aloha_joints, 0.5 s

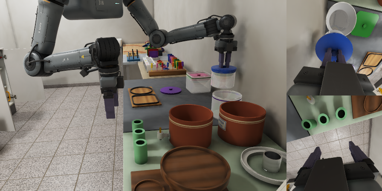R joints -21 16 1 126 46 -111 -64, 290 -350 186, 0 0 -100, 42 -91 0, 94. L joints 32 -2 1 76 -7 -108 -54, 597 227 238, 0 0 -100, -88 -48 0, 21. Torso joints 577. Base. Camera 698 -945 488, -41 85 -34, 91 42 -4
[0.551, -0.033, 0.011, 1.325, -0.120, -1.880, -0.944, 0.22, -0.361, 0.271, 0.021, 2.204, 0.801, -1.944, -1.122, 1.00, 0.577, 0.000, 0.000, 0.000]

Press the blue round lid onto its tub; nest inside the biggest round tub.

[0.760, -0.122, -0.095, 0.968, -0.133, -1.738, -0.930, 0.15, -0.361, 0.270, 0.021, 2.204, 0.801, -1.944, -1.123, 1.00, 0.577, 0.000, 0.000, 0.000]
